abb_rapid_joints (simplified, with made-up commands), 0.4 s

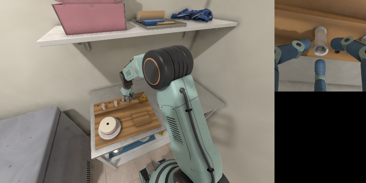R joints -8 29 95 -2 39 -58, 547 80 103, 16 2 -99, 37 93 8, 34, tips 0 -24 147, 23 13 146, -22 12 147. Torso joints 280. Base. Head -21 45. Camera 48 181 683, 66 -25 -71, -36 -93 0
MoveAbsJ [-8.3,29.2,95.1,-1.9,39.0,-58.5], v10, fine, tool0;
g_MoveTo 34.2;
Set_thumb [0.0,-24.1,146.8];
Set_index [22.5,13.0,146.4];
Set_middle [-21.9,12.4,146.6];
Set_torso [280.0];
Set_base [0.0,0.0,0.0];
Set_head [-20.8,45.1];

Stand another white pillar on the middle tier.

MoveAbsJ [-8.3,31.1,96.0,-2.1,36.1,-58.2], v60, fine, tool0;
g_MoveTo 20.3;
Set_thumb [0.0,-14.8,146.8];
Set_index [16.6,9.9,146.5];
Set_middle [-14.8,9.0,146.7];
